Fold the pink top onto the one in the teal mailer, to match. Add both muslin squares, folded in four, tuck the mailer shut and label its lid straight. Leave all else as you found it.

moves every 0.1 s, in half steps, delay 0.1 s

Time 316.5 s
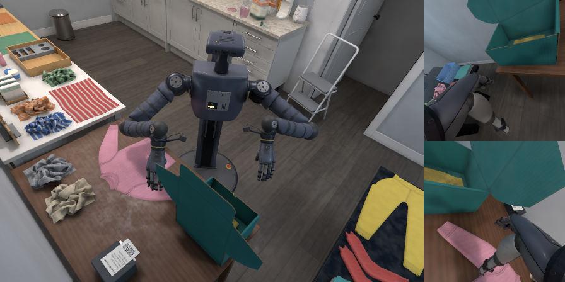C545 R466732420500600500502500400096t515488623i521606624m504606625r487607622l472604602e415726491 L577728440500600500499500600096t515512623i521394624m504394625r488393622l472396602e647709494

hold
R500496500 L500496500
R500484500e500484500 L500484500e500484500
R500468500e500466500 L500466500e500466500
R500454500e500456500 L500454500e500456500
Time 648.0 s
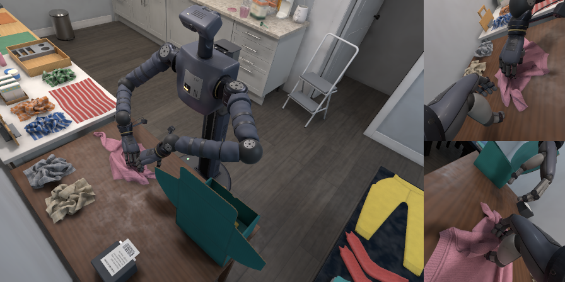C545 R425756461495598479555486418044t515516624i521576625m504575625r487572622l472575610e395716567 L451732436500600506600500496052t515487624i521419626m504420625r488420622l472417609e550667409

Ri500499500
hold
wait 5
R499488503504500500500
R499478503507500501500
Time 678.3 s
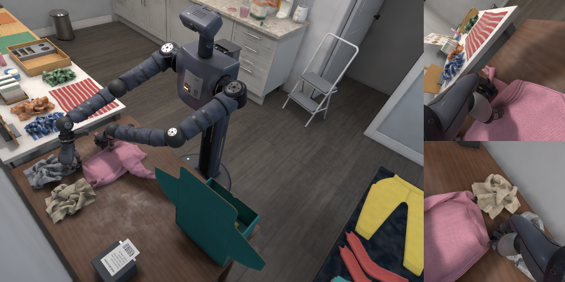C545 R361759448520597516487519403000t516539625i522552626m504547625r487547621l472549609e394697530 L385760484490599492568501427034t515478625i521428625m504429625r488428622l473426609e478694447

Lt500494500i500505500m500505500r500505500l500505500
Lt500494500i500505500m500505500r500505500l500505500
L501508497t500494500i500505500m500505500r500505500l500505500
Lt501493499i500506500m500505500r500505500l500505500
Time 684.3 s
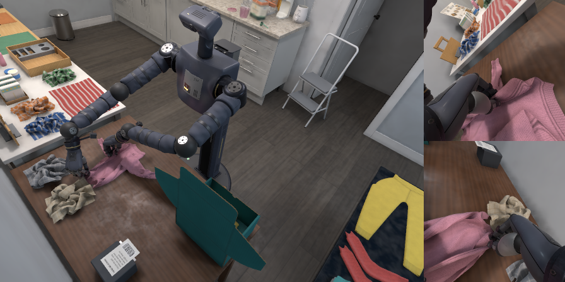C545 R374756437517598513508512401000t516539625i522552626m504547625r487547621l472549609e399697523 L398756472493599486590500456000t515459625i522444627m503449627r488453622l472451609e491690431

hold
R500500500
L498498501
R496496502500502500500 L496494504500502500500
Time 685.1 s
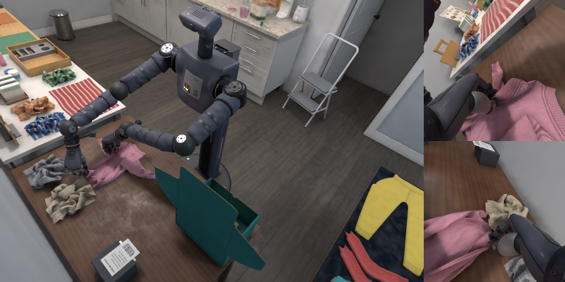C545 R373755439517598513505512401000t516539625i522552626m504547625r487547621l472549609e398698525 L396754475493599486589500454000t515459625i522444627m503449627r487453622l472451609e489689432

R494504505 L490506512500504500500
R492508506 L490510512500506500500
R492508506 L492508511
R496504504 L496504509500502500500
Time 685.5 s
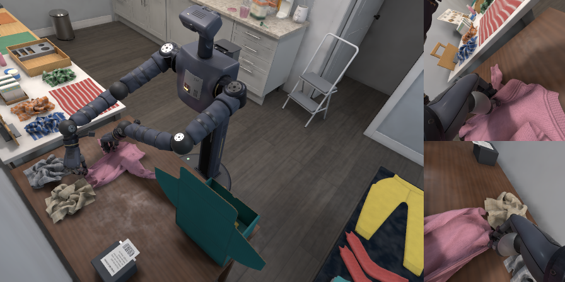C545 R371756440517598513505512401000t516539625i522552626m504547625r487547621l472549609e397698526 L394755478492599486587500450000t515459625i522444627m503449627r487453622l472451609e486689435

hold
hold
hold
R503496496503502501500 L504496494500498500500
R507492492 L508494489500496500500
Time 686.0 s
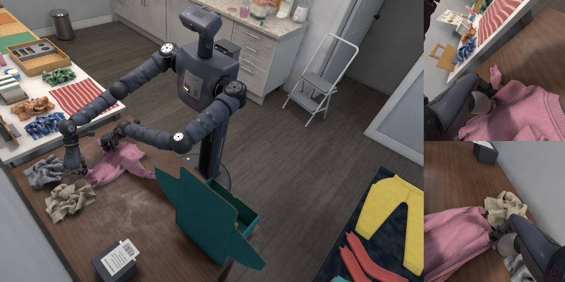C545 R371756440517598513505512401000t516539625i522552626m504547625r487547621l472549609e397698526 L393756478492599486587500450000t515459625i522444627m503449627r487453622l472451609e486690435

R511488490 L510492488500496500500
R512490492 L510492488500496500500e508490489
R510498493500498500500 L510498488500496500500e508492489
R511508490500496500500 L510508488500496500500
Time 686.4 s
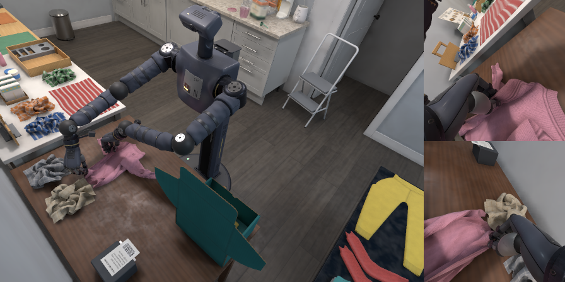C545 R373754438517598514504513401000t516539625i522552626m504547625r487547621l472549609e398697525 L395754475492599486588500453000t515459625i522444627m503449627r487453622l472451609e488688432

R511512490500496500500 L509512491500496500500
R511508490499496498500 L509510491500494500500
R506506495 L506506495
hold
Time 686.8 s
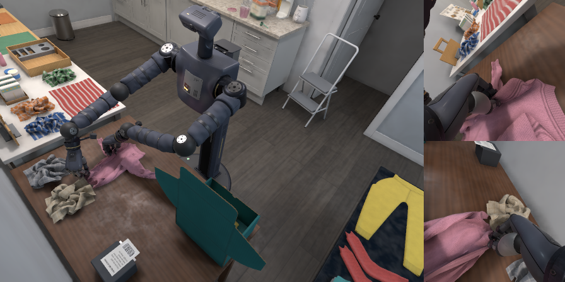C545 R375756436517598514507513401000t516539625i522552626m504547625r487547621l472549609e400697522 L397756473493599486590500456000t515459625i522444627m503449627r487453622l472451609e490689431

L500500500
hold
Rt505543475 Lt506457474
Rt503533483i497481491m500495496r500505501l499504501 Lt504466482i498520491m501508494r499495500l499495501
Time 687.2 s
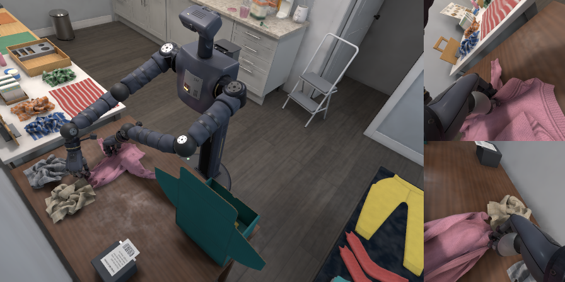C545 R375757436517598514507513401000t516540625i522552626m504547625r487547621l472549609e400697522 L397756473493599486590500456000t515459625i522444627m503449627r487453622l472451609e490689431

Rt500508495i499501498m500512500r499515502l498516502 Lt501493495i499501497m500491499r499487501l497485502
Rt499484500i499519500m500522502r500524501l499523501 Lt500519500i500484500m500477501r499478500l499476501
Rt499477500i499521500m500525501r500525500l501523499 Lt501525501i502482499m501482500r500480500l501477499
Rt500474501i499522499m501519500r501514499l502513498 Lt501527501i501481499m501484499r501487499
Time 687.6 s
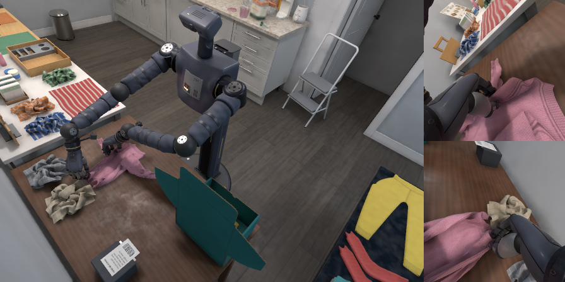C545 R375757436517598514507513401023t515529624i521567626m504567626r487570623l471571611e400697522 L397756473493599486590500456025t515472624i521432626m503430627r486433622l471429611e490689431

Rt500488500i500510499m500509499r501506499l502507499 Lt500511500i501492499m501494498r501491499
Rt500497500i500502499 Lt500502500i500498500
Li500502500
Rm500499500
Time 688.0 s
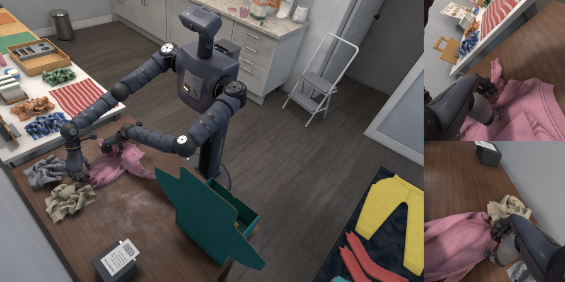C545 R375757436517598514507513401043t515518624i521575625m504576625r488576622l473578610e400697522 L397756473493599486590500456043t515482625i521425625m504424625r487424621l472422609e490689431

Rt500501500
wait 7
R499486503 L503486501
R500472504501502502500 L503474501500498500500
R498466505e483490520 L504468500500496500500
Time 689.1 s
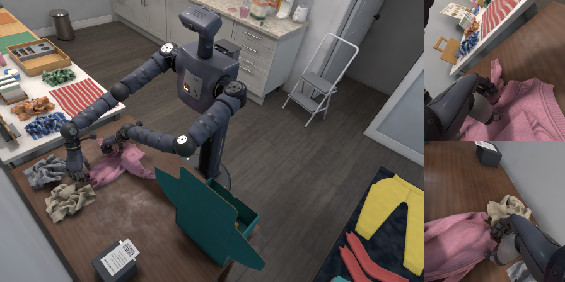C545 R375755437517598514507513401042t515518624i521575625m504575625r488576622l473578610e398697524 L398754473493599486590500456042t515482625i521425625m504424625r487424621l472422609e490688430

R498468505498502501500 L505470502
R497468504498504501500 L504468500500498500500
R497472504 L504472500502496499500
R499482503 L503482501
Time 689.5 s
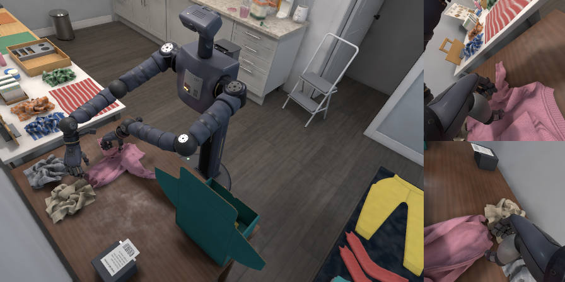C545 R374748438516598513504512401042t515518624i521575625m504575625r488576622l473578610e395695527 L399748473493599486591500458042t515482625i521425625m504424625r487424621l472422609e491685429

hold
hold
hold
hold
R496496518498506501500t500494500i500506500m500507500r500506500l500506500 L518498491502486499500t500506499i500494500m500494500r500494500l500494500
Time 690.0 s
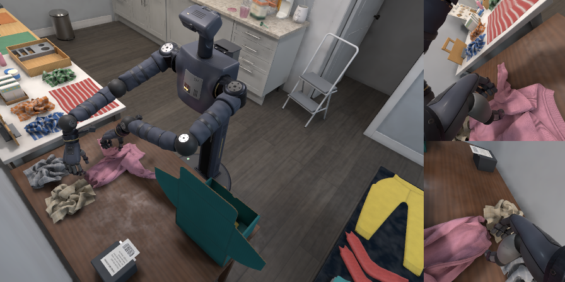C545 R374746438516598513504512401042t515518624i521575625m504575625r488576622l473578610e395695528 L399746473494599486591500459042t515482625i521425625m504424625r487424621l472422609e491685429

R489492537496512504500 L535494480504470498500
R487492545496516504500 L543492478504464500500
R489492544496516504500 L541492479504464500500t500502500i500498500
R490494543496514504500 L540494477504464500500e531506482
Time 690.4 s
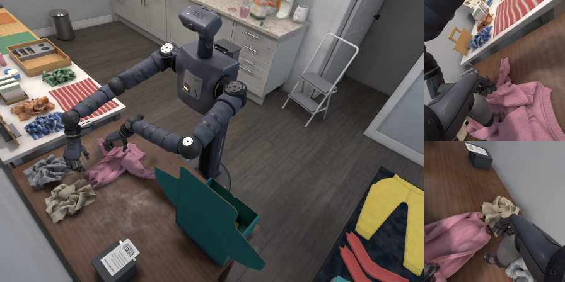C545 R372745444515598510496510401053t515513624i521581625m504581625r488581622l473584610e391699537 L405745470496599488597501476053t515487624i521420625m504419625r487419621l472417609e496686425

R490494543496514504500 L541494475504464500500
R489494544496514504500 L542494477504464500500
R489492544496514504500 L541494479506464499500
R490494543496514504500 L541494479506464499500
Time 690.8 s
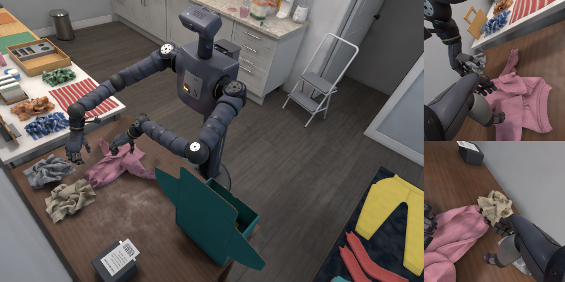C545 R370744453512599504485506401054t515513624i521581625m504582625r488582622l473584610e388702551 L414744465499600491600501503054t515488624i521419625m504419625r487419621l472417609e504688422

R489494541496514504500 L542494477504464498500
R488494542496516504500e492496555 L542494477504464498500
R488494542496516504500 L540494477504464500500
R497500542496514502500 L535498480504466500500
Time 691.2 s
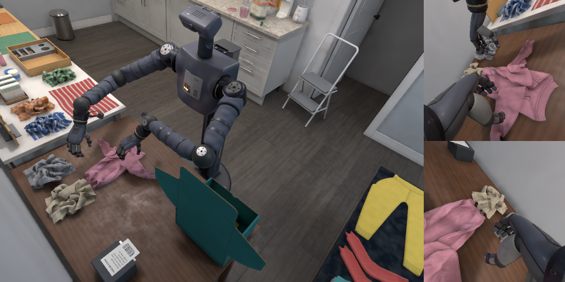C545 R367742462508600500474502404054t515513624i521581625m504582625r488582622l473584610e386702563 L423743460501600495595500530054t515488624i521419625m504419625r487418621l472417609e510691420

R505506540498514501500 L529504483503468501500e514508497
R508506538500514500500 L525504483502468504500e511508499
R508508538502514499500 L525506483504468503500e512512501
R506508539502514499500 L526506485504468503500e511514504
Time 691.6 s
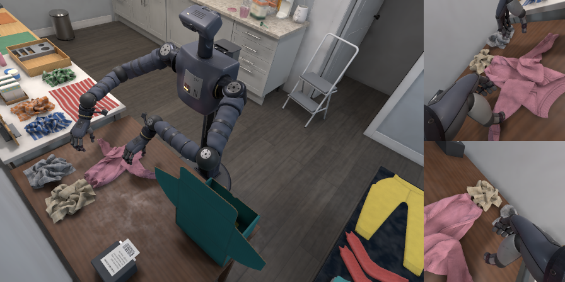C545 R368743472507600497462500407054t515513624i521581625m504582625r488582622l473584610e387703576 L430743456500600498583501556054t515488624i521419625m504418625r487418621l472417609e515694419

R506508539500514500500 L526506485501466502500
R508508538500514500500 L528506484501466502500
R508508538500514500500 L525506483504468503500
R506506539500514500500 L525506483504468503500
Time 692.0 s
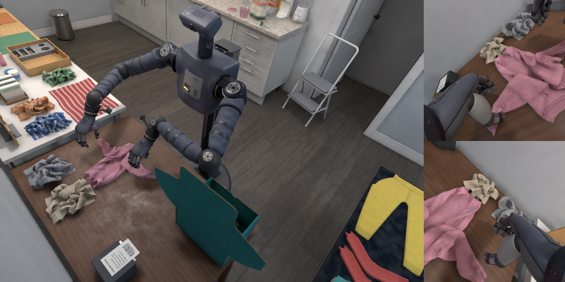C545 R369745481506600496452500412054t515513624i521581625m504582625r488582622l473584610e388702584 L436744452498600500566501575054t515488624i521419625m504418625r487418621l472417609e517697420

R508508538500514500500 L528506484504468503500
R508508538502514499500 L528504484502468504500
R508508538502514499500 L525504483501468502500e506510504
R506506539500514500500 L525506483503466501500e505508502
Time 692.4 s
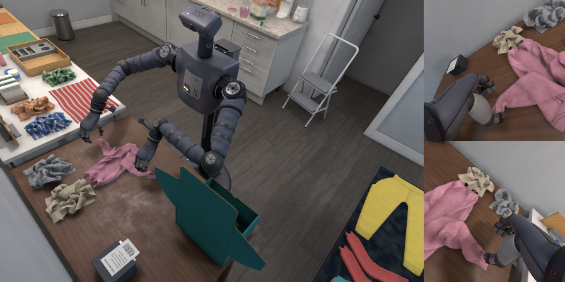C545 R371746488506600496444500417054t515513624i521581625m504582625r488582622l473584610e389702591 L441745449496600502549501587054t515488624i521419625m504418625r487418621l472417609e520700420

R506506535500514500500 L524506486503468501500
R505504522 L516504492501482502500
hold
R500500500500500500500 L501500497
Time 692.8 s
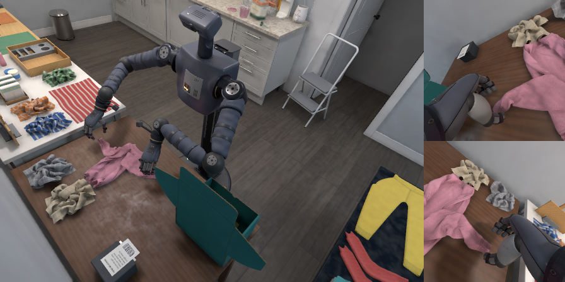C545 R372748495505600496437500422054t515513624i521581625m504582625r488582622l473584610e391700597 L446746446494600502530500595054t515488624i521419625m504418625r487418621l472417609e521702421

hold
hold
hold
R502514499t500503500i500499500r500496500l500496500 L505516497500492500500t500496500i500502500r500503500l500503500
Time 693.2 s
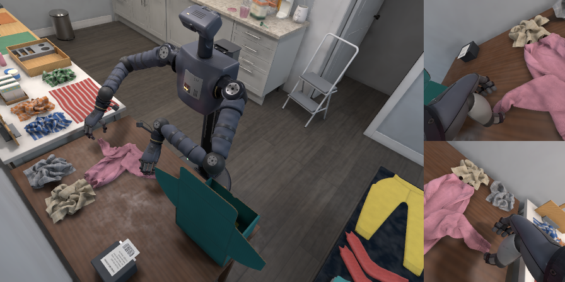C545 R372748495505600496437500422054t515513624i521581625m504582625r488582622l473584610e391700597 L445746446494600502530500595054t515488624i521419625m504418625r487418621l472417609e521702421

R501528497500502500500t501513499i500494500m500497500 L512532492500484500500t501484499i500508500m500504500
R501534497t500503500i500497500r500497500l500499500 L513538491500480500500t500495500i500502500m500501500
R502532499500502500500t500510499i500495500m500497500l500499500 L512536492500480500500t501484497i500508499m500505499
R502528499500504500500t499496500i500500501m500498500 L509532495500486500500t499506500i500498500m500501500
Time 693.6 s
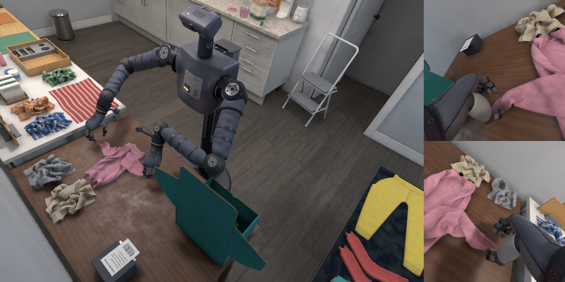C545 R372754495506600495436500423043t515520624i521577625m504579625r488578622l473581610e392703596 L448754444494600501517500599040t516478624i521424625m504421625r487421621l472419609e522706423

R502522499500504500500 L506524499500494500500t499507501
R502520499500504500500i500501500 L504522500500496500500
R502518499500504500500t500498501 L502520499500496500500
R502512499 L500512500
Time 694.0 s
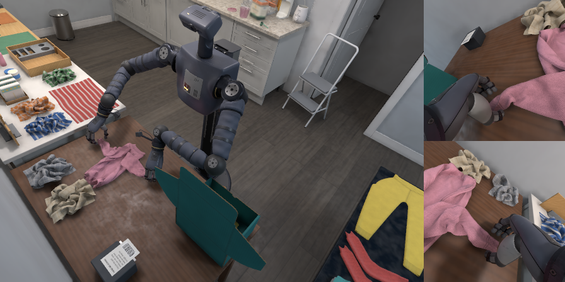C545 R372758494506600495434500425045t515517624i521577626m504578625r488578622l473580610e393705596 L449758444494600501513500599047t515484624i521422625m504422625r487421621l472419609e523708424

L500504500
hold
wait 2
R500502500 L500502500
L500504500
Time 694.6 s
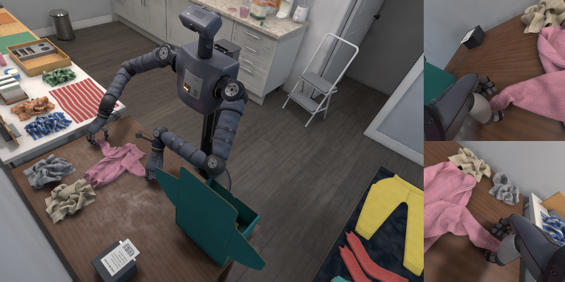C545 R372760494506600495433500425046t515517625i521577625m504578625r488578622l473580610e393706595 L449759444494600501512500599047t515484625i521422625m504422625r487421621l472419609e523709425

R500504500 L500506500
L500506500
R501502502
R500504500 L501504502
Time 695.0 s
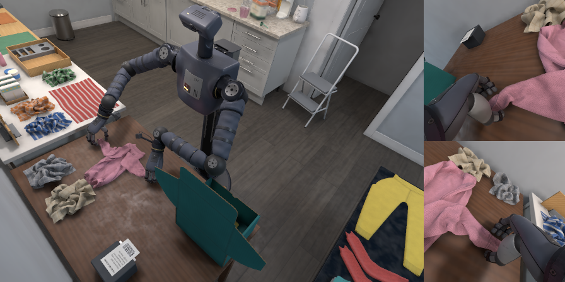C545 R372760494506600495433500425046t515517625i521577625m504578625r488578622l473580610e393706595 L449760444494600501512500599047t515484625i521422625m504422624r487421621l472419609e523710425

R500504500 Lm499499501
hold
Rm500500501
hold
Lm500500501
L500506500
Rm501500500 Lm500500502
R500506500
hold
R502506499 Lm500499501
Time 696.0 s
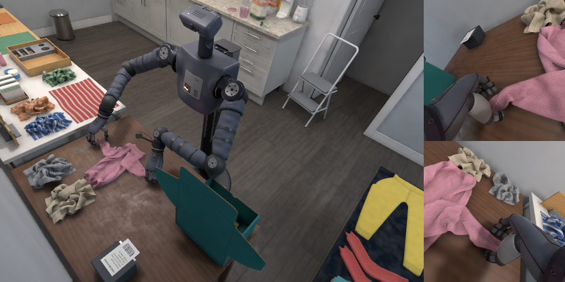C545 R372760494505600495433500426045t515517625i521577625m504577625r488578622l473580610e394706595 L449760444493600500512501599047t515484625i521422625m504422625r487421621l472419609e523710425

Rm500500501
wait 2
Rt500506500i500495500m500495501r500495500l500497500 Lt500495500i500505500m500505500r500505500l500504500
Rm500495500
R503506501502500499500i500495500m500495500r500495500 Lt500495500i500505500r500505500l500504500
Rt500505500i500495500m500495500r500495500l500497500 L501506502t500495500i500504500m500505500r500505500l500504500
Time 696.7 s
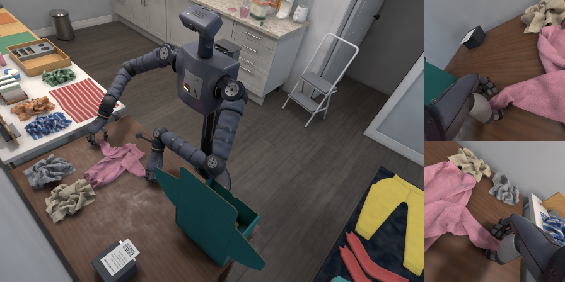C545 R372760494505600495433499426036t515522625i521572625m504574625r488573622l473577610e394706595 L449760443493600500512501599040t515480625i521427625m504424625r487426621l472423609e523710425

R501506502t500505500i500495500m500495500r500495500 Lt500495500i500504500m500505500r500505500l500504500
Rt500505500i500495500m500495500r500495500l500497500 Lt500495500i500504500m500505500r500505500l500505500
Rt500506499i500495500m500495500r500495500l500496500 Lt500495500i500504500m500505500r500505500l500505500
Rt500506499i500495500m500495500r500495500 L501504502t500494499i500504500m500505500r500505500l500505500
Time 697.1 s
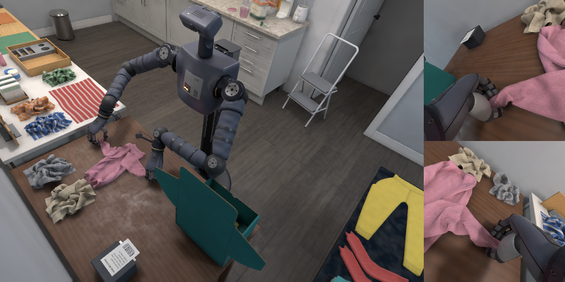C545 R373760494505600495433500426026t515526625i521566625m504568625r488567622l473573610e394706595 L449760444493600501512500599030t515476625i521432625m504428625r487432621l472429609e523710425

Rt500506499i500495500m500496500r500495500l500496500 L500504500t500494499i500504500m500504500r500505500l500505500
Rt500504500i500495500m500496500r500495500l500495500 Lt500495499i500504500m500504500r500505500l500506500
Ri500495500m500496500r500495500 Lt500497500i500504500m500504500r500505500l500506500
Rt500503501i500495500m500496501r500495500l500495500 L501504502t500497500i500505500r500505500l500506500
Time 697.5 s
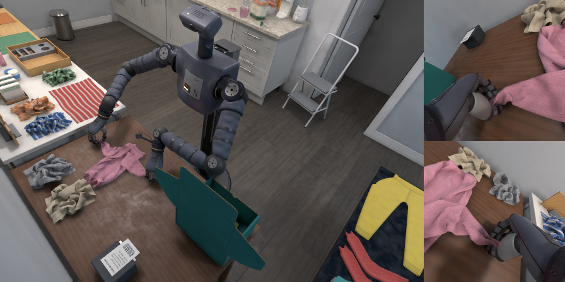C545 R372760494505600495433500425015t515532624i521560626m504564625r488561622l473568610e394706595 L449760444494600501512500599020t515470624i521437625m504433625r487439622l472436609e523710425

Rt500504500i500495500m500496501r500495500l500494500 Li500505500m500504500r500505500l500506500
Rt500504500i500494500m500496501r500495500l500494500 Lt500497500i500505500r500505500l500506500
R501508502t500506500i500494500m500495500r500495500l500494500 L500506500t500497500i500505500m500504501r500505500l500506500
R501508502t500505500i500494499m500495500r500495500l500494500 Lt500496500i500505500m500503501r500505500l500506500
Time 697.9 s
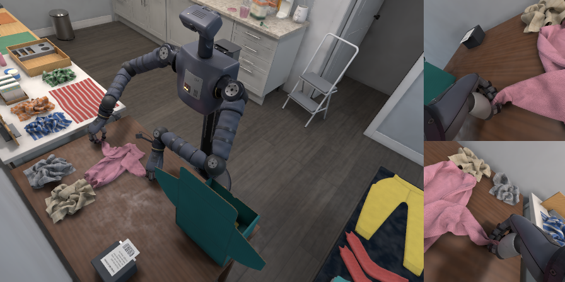C545 R372760494505600495433500425007t515535625i521555626m504560625r488555622l472562610e394706595 L449760444493600501512500599014t515468624i521442625m504436624r487444622l472443610e523710425

Rt500506499i500493498m500495500r500495500l500494500 Lt500495500i500505500m500504501r500505500l500506500
Rt500505499i500493498m500495500r500495500l500494499 Lt500496500i500505500m500504500r500505500l501506500
Rt500502499i500497499m500495500r500495500l500494499 L499504503t500496500i500506499m500504500r500505500
R501506502m500495500l500494500 Lt500495500i500506499m500504501
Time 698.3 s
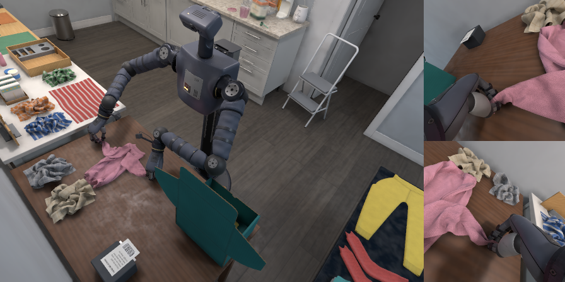C545 R372760494505600495433500425003t515536625i522553626m504554626r488549622l472553609e394706595 L449760444493600501512500599004t515463624i521447626m504441625r487451622l473451610e523710425

Ri499498499m500494500 L499506503t500495500m500504501
Rm500494499 L501506502t500499499i499502499m500505500
Rm500496499 Lt500499499m500505500
Rt502520493i499490496m500496497 Lm500505500
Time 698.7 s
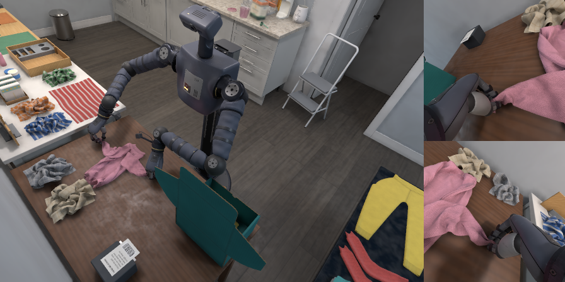C545 R372760494505600495433500425003t515534625i521553626m504550626r488547622l472549610e394706595 L449760443493600501512500599002t515465625i521449626m504446625r487453622l473451610e523710425

Rt504535484i498481492m501492495 L501506502500500500500m500505500
Rt506545474i498475487m501489493 Lm500505500
Rt506543475 Lm500505500
Lt502481494i499510496m500503498
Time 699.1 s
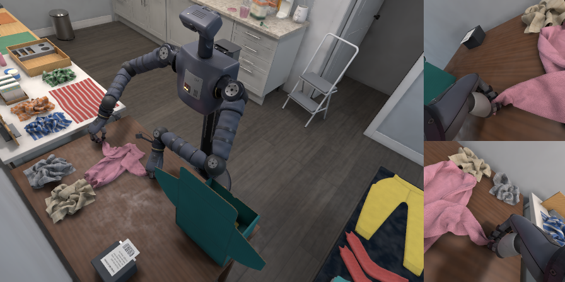C545 R373760494505600495433500425000t516537624i521552626m503551625r488547622l472549610e394706595 L449760443493600500512500599001t515466625i521450625m504450625r487453622l473451610e523710425

Ri498475487 Lt504465485i498519492m501507496
R498506501t506542476 Lt507454474i498525487m501510493
hold
L500504500
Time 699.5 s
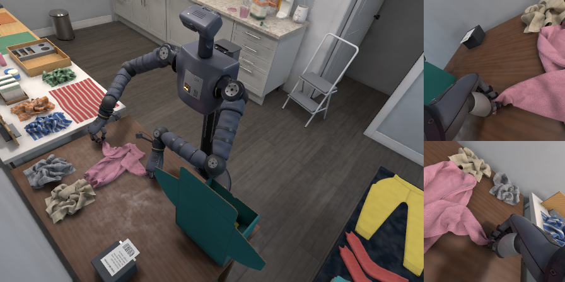C545 R373760494505600495433500426000t516538624i521553626m502550624r488547622l472549610e394707595 L449760444493600501512500599000t515464625i521450626m505451625r487453622l473451610e523710425

R498506501 Lt506457475i497526486
L499506498
hold
R498504501
hold
R498506501 L500508500
hold
L499506498
hold
hold
L499508498
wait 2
L499506498
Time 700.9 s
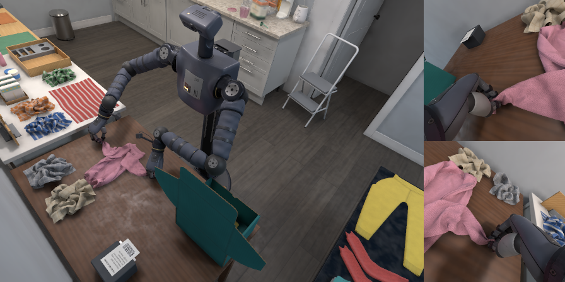C545 R373760494505600495433500426000t516539624i521553626m502550624r488547622l472549610e394706595 L449760444493600501512500599000t515463624i521449626m505451624r487453622l473451610e523710425

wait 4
R497498499 L497498499
R497488499502502499500 L495488498
R496478497 L495478498
R498474496 L495474498
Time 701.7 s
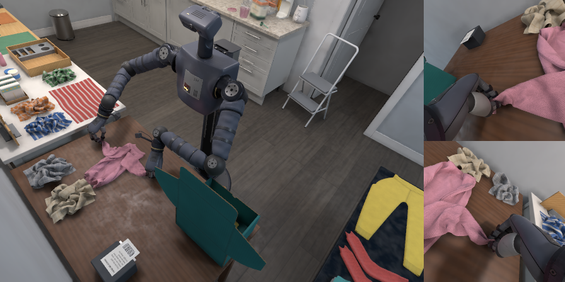C545 R372758494506600496433501426000t516539624i521554626m502550624r488547622l472549610e393706595 L448758444493600501512500599000t515462624i521449626m505451624r487453622l473451610e523709425

R498472492500496500500 L491472500500504500500
R496470488500492500500 L488472499500510500500
R495472487500492500500 L486472498500512500500
R498474487500492500500 L486472498500510500500
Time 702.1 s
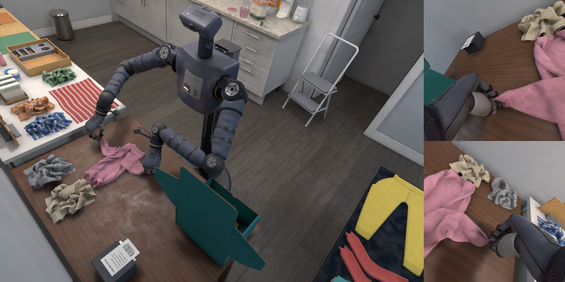C545 R371752492506600496436500423000t516539624i521554626m502550624r488547622l472549610e391704594 L446752443493600501518500598000t515462624i521449626m505451624r487453622l473451610e521707424

R501482493500494500500 L491482500500506500500
hold
hold
hold
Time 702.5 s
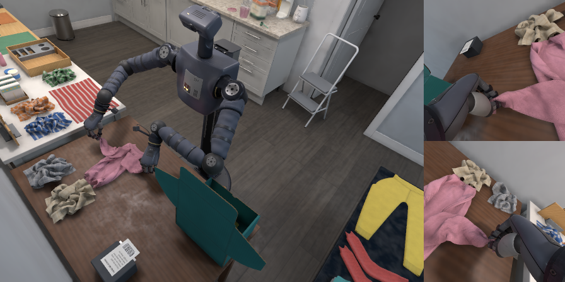C545 R372749491506600496438500422000t516539624i521554626m502550624r488547622l472549610e391703593 L444750443493600501521500598000t515462624i521449626m505451624r487453622l473451610e520706423

R498488492500494500500 L481476498500516500500e492478488
R499476485500490500500 L461452497500530500500e485462483
R499472480500488500500 L452442497501536502500e483458484
R500474482500488500500 L452446497501536502500
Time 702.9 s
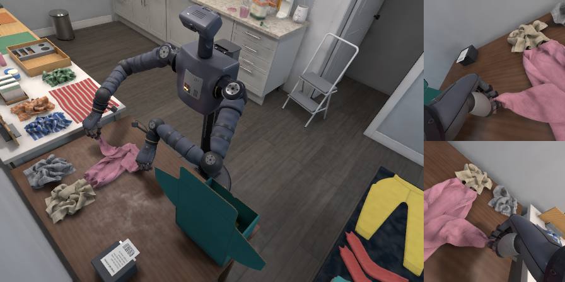C545 R371746489506600496442500419000t516539624i521554626m502550624r488547622l472549610e390703592 L439743443494600502534500594000t515462624i521449626m505451624r487453622l473451610e519701421

R500476482500488500500 L453458495500536500500
R501480484500488500500 L451474496500536500500
R499484485500490500500 L448482495500534500500
R499486485500490500500 L448482495501534502500
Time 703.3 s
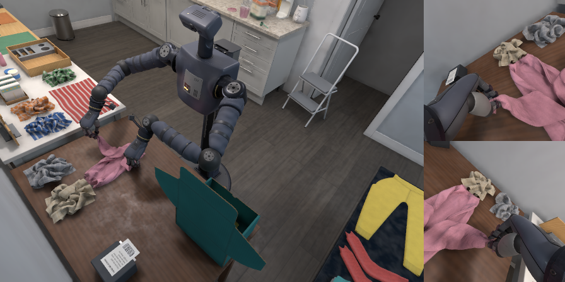C545 R371741485506600497449500414000t516539624i521554626m502550624r488547622l472549610e388701588 L428735442495600504558500581000t515462624i521449626m505451624r487453622l473451610e515695419

R498484483500488500500 L451482496501536502500
R501486484500488500500 L453484495500536500500
R501486484500490500500 L453498495500534500500e484484499
R503488483500492500500 L450510494501534502500e483488502
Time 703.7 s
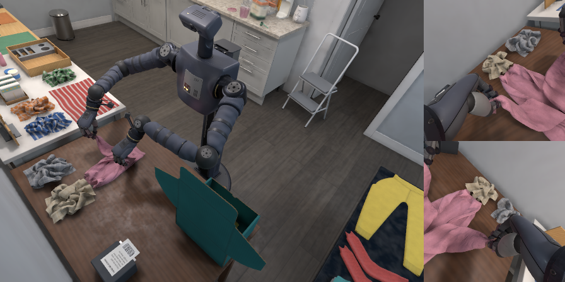C545 R371738481506600497457500410000t516539624i521554626m502550624r488547622l472549610e387701584 L416732441496600506580500561000t515462624i521449626m505451624r487453622l473451610e511690419

R503488483500492500500 L452516493501534502500
R504488485500490500500 L452518493501534502500
R504490485500490500500 L453520495500534500500
R501490484500492500500 L455516496500530500500
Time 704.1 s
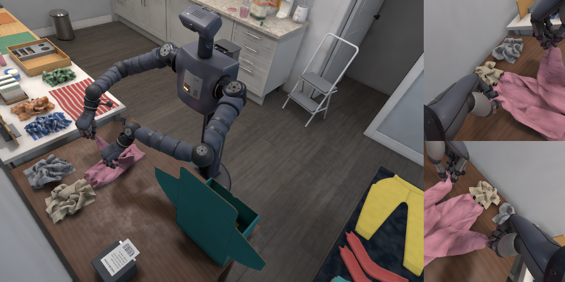C545 R372736478506600498464500407000t516539624i521554626m502550624r488547622l472549610e386700580 L405736440498600507592499538000t515462624i521449626m505451624r487453622l473451610e506689421

R500494491 L471510497498518501500
R501496497499498498500
L503500501501502502500
hold
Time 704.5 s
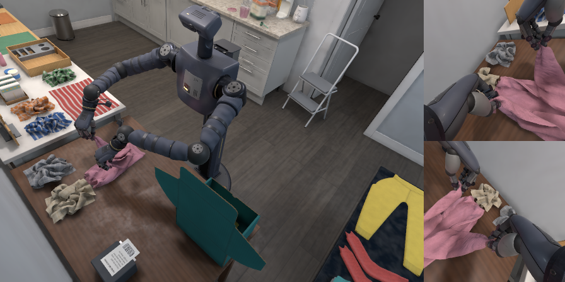C545 R372735476507600498466500406000t516539624i521554626m502550624r488547622l472549610e386700579 L401737440498600507595500530000t515462624i521449626m505451624r487453622l473451610e504689422

hold
hold
hold
L500500500
hold
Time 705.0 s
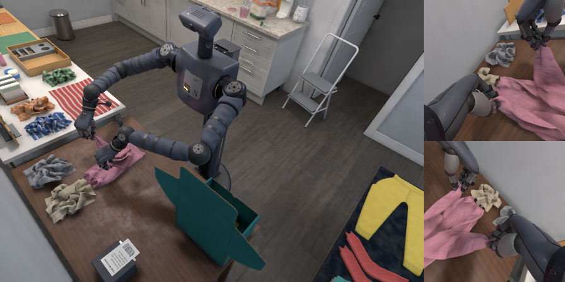C545 R372735476507600498466500406000t516539624i521554626m502550624r488547622l472549610e386700579 L402737440498600507595500530000t515462624i521449626m505451624r487453622l473451610e504689422

hold
L486514498500508500500
L470528497500516500500
L465534497499520498500
L467534497498520501500
